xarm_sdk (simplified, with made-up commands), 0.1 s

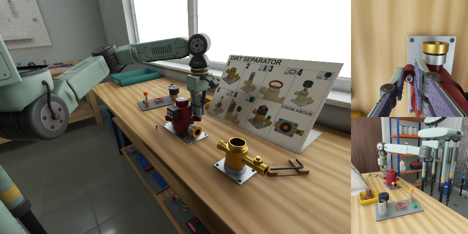R 698 -151 95, 0 0 -100, -97 25 0, 14. Base. Camera 178 -501 390, 65 61 -45, 65 -75 -7
arm.set_servo_cartesian([698.1, -151.0, 95.0, -180.0, 0.2, -104.4])
arm.set_gripper_position(99)
base.move(0.0, 0.0, 0.0)

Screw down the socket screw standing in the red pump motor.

arm.set_servo_cartesian([701.5, -150.8, 95.0, -180.0, 0.2, -72.9])
base.move(-0.1, 0.0, 0.0)
